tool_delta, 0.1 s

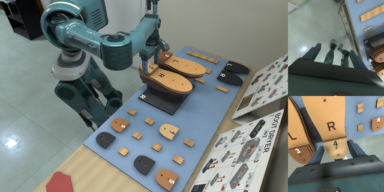R 30 591 800, 1 100 -1, -58 0 -82, 80. L 42 506 1201, 1 100 1, 29 0 -96, 92. Base. Camera 786, 0 70 72, 100 0 0

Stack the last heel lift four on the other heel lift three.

R502500494500500500500 L500500500500500500500
